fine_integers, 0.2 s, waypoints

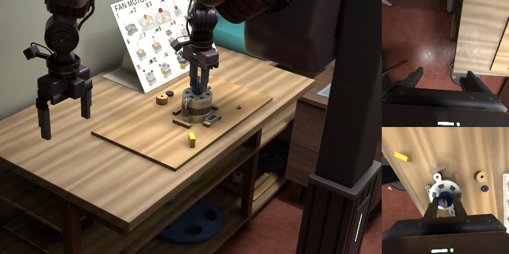R 436 -203 117, 0 0 -100, 96 -27 0, 35. L 401 369 251, 0 0 -100, 0 -100 0, 110. Base. Camera -479 1218 953, 47 -72 -50, -82 -57 6
43608,-20324,11703,24984,19009,-14,3505,40122,36888,25126,31406,9,-39,11000,0,0,0

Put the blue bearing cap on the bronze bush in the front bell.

43531,-20409,10947,24969,19009,-9,2545,40125,36891,25123,31399,9,-34,11000,-3,-1,3
